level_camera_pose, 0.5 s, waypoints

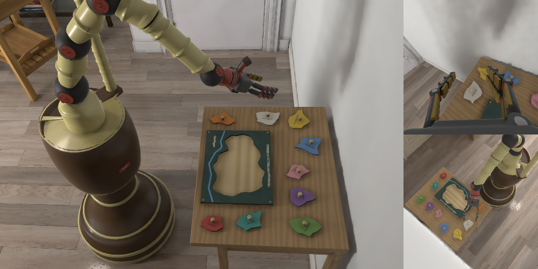R 163 1042 1092, 71 59 37, 46 0 -89, 82. Camera 1239, -6 77 64, 100 8 0
R541760523571559537546500411082

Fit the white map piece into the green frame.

R541790523
